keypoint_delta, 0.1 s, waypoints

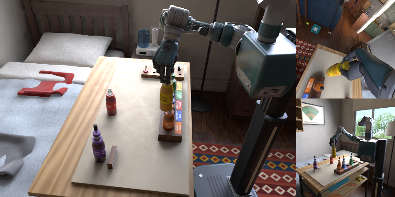R 81 541 790, 0 100 2, -40 2 -92, 15, tips 15 31 124, 25 61 126, 7 61 125, -10 43 56, -22 42 51. Base. Camera 934, 1 63 78, 100 -2 0

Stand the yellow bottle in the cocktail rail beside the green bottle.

R509494575498500489510499516t501516495i498490497m500493497r500499500l501499501 B500500500
